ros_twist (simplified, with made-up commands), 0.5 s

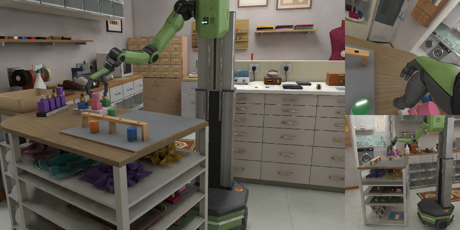R 584 -473 1017, 5 -2 -100, 62 -78 5, 56, tips 15 11 124, 24 82 125, 7 82 126, -10 40 66. Base. Camera 1858 388 1260, -91 -33 -24, -33 94 -2

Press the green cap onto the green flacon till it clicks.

twist: {linear: {x: 0.003, y: 0.109, z: -0.070}, angular: {x: -0.02, y: 0.09, z: 0.41}}
gripper: {position: 0.056}
thumb: {thumb_x: 0.000, thumb_y: 0.000, thumb_z: 0.000}
index: {index_x: 0.000, index_y: 0.000, index_z: 0.000}
middle: {middle_x: 0.000, middle_y: 0.000, middle_z: 0.000}
ring: {ring_x: 0.000, ring_y: 0.000, ring_z: 0.000}
cmd_vel: {linear: {x: 0.000, y: 0.000}, angular: {z: 0.000}}
